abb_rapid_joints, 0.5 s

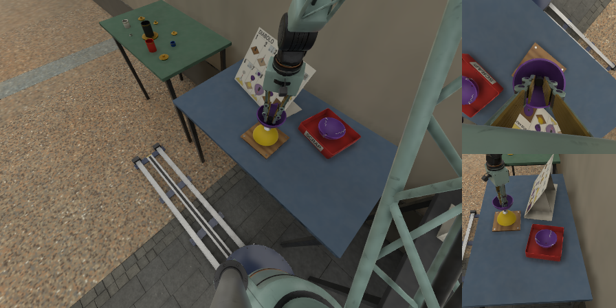R joints -47 35 113 1 32 16, 502 517 164, 0 1 -100, -51 86 1, 24. Torso joints 147. Camera 25 258 758, 33 35 -88, 73 -68 0
MoveAbsJ [-47.4,35.4,112.8,0.7,31.6,16.3], vmax, fine, tool0;
g_MoveTo 23.6;
Set_torso [146.9];

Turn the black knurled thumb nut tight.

MoveAbsJ [-47.5,35.6,112.5,0.1,32.1,64.5], vmax, fine, tool0;
g_MoveTo 0.3;
